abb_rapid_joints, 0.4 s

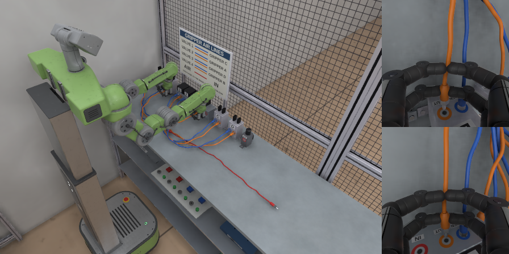R joints -4 33 41 23 162 121 56, 641 -60 39, -5 39 -92, 1 92 39, 0, tips 18 -7 128, 18 6 129, -18 10 128, -18 -12 129. L joints -3 34 34 33 24 -130 -44, 641 262 39, -4 39 -92, 1 92 39, 0, tips 19 8 129, 18 -6 129, -18 -12 129, -18 11 128. Torso joints 713. Base. Camera -296 -1075 1217, 49 55 -68, 75 -66 1
T_ROB_R: MoveAbsJ [-4.0,33.1,41.2,23.3,161.8,121.1,55.6], vmax, fine, tool0;
T_ROB_R: g_MoveTo 0.0;
T_ROB_R: Set_thumb [18.1,-7.2,128.5];
T_ROB_R: Set_index [18.4,6.5,129.2];
T_ROB_R: Set_middle [-18.4,10.3,127.8];
T_ROB_R: Set_ring [-18.4,-12.3,128.7];
T_ROB_L: MoveAbsJ [-3.4,33.8,34.4,32.7,23.8,-130.4,-44.2], vmax, fine, tool0;
T_ROB_L: g_MoveTo 0.0;
T_ROB_L: Set_thumb [19.2,8.5,129.4];
T_ROB_L: Set_index [18.4,-6.1,128.7];
T_ROB_L: Set_middle [-18.4,-12.0,129.0];
T_ROB_L: Set_ring [-18.4,10.6,127.9];
Set_torso [713.4];
Set_base [0.0,0.0,0.0];

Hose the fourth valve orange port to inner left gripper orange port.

T_ROB_R: MoveAbsJ [-4.0,34.1,40.2,23.2,162.1,120.6,56.6], vmax, fine, tool0;
T_ROB_R: Set_thumb [18.3,11.4,113.4];
T_ROB_R: Set_index [18.4,-23.0,103.3];
T_ROB_R: Set_middle [-18.4,-17.4,106.4];
T_ROB_R: Set_ring [-18.4,16.9,105.0];
T_ROB_L: MoveAbsJ [-3.3,35.2,33.2,32.0,23.4,-129.7,-44.6], vmax, fine, tool0;
T_ROB_L: Set_thumb [18.5,-10.8,114.1];
T_ROB_L: Set_index [18.4,22.7,104.2];
T_ROB_L: Set_middle [-18.4,17.9,105.6];
T_ROB_L: Set_ring [-18.4,-17.2,107.0];
